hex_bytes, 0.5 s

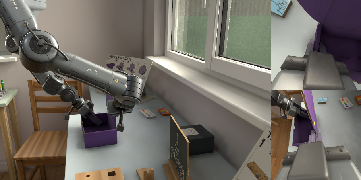R -85 381 946, -24 57 78, 96 1 29, 5. L -191 498 1124, 62 77 17, 27 0 -96, 18. Base. Camera 525, 0 29 96, 100 1 0

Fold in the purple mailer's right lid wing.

8047FE8048567FF7C6FF482180C7E78077FD7E9AE4800800800
